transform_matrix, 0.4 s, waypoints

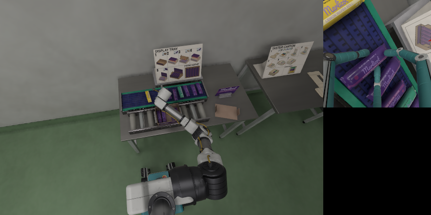R 748 -139 21, 57 -2 -82, 38 -88 28, 37, tips 0 -26 200, 21 12 199, -22 13 200. Base. Head -10 62. Camera 41 -17 1111, 46 -8 -88, -17 -99 0
matrix: 0.728 0.375 0.574 0.748 0.471 -0.882 -0.020 -0.139 0.498 0.285 -0.819 0.021; gripper: 0.037; thumb: 0.000 -0.026 0.200; index: 0.021 0.012 0.199; middle: -0.022 0.013 0.200
base: 0.000 0.000 0.000
head: -0.173 1.083

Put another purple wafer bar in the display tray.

matrix: 0.728 0.375 0.574 0.748 0.470 -0.882 -0.020 -0.139 0.499 0.285 -0.819 0.021; gripper: 0.017; thumb: 0.000 -0.014 0.196; index: 0.007 0.005 0.195; middle: -0.007 0.003 0.195
head: -0.172 1.083
